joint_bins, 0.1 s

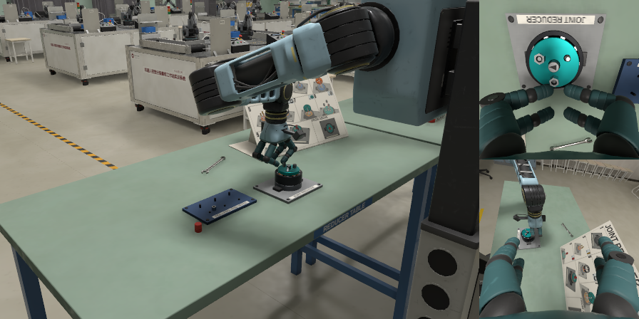R joints 1 65 18 125 -69 74 -141, 418 -218 345, 30 76 -57, 95 -22 21, 112, tips 19 -66 131, 19 66 131, -19 66 131, -19 -66 131. L joints 66 24 -93 100 66 -81 -12, 397 32 55, 0 0 -100, 1 100 0, 11, tips 19 13 109, 19 -14 109, -19 -14 109, -19 14 109. Torso joints 772. Base. Camera -345 885 525, 67 -64 -37, -70 -72 -1

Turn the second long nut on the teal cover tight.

127 128 129 128 128 128 128 255 128 128 128 128 128 128 128 128 128 128 128 128 127 129 127 132 127 127 131 27 128 128 128 128 128 128 128 128 128 128 128 128 128 128 128 128
